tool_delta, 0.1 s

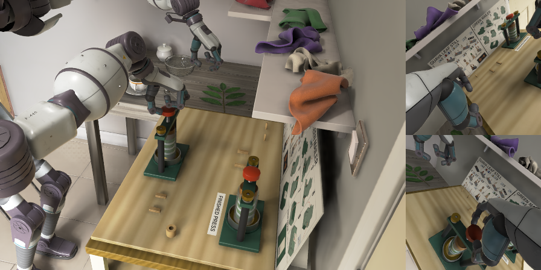R -77 624 983, 0 100 1, 97 0 22, 19, tips 12 33 135, 36 87 136, 8 56 87. L 45 609 1279, 1 100 -1, -84 1 54, 21, tips 25 -29 133, 25 -87 135, 9 -55 92. Base. Camera 841, 3 58 81, 100 -6 0

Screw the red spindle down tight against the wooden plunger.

R501502501500500500488t512504497i492492496m500500500 L499500501t500500500i501499500m500500500 B500500500
